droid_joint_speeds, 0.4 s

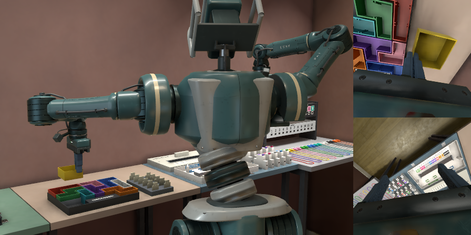R joints -19 132 30 112 -52 80 -143, 385 -288 317, 0 0 -100, 0 100 0, 110. L joints 76 78 -87 101 85 -80 -46, 412 427 88, 1 0 -100, 94 35 1, 1. Torso joints 312. Base. Camera -1175 444 516, 96 -24 -15, -24 -97 0

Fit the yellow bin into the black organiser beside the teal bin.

[0.00, 0.00, 0.00, 0.00, 0.00, 0.00, 0.00, 0.00, -0.18, 0.68, -0.02, 0.83, -0.09, 0.16, 0.22, 1.00, 0.000, 0.000, 0.000, 0.000]
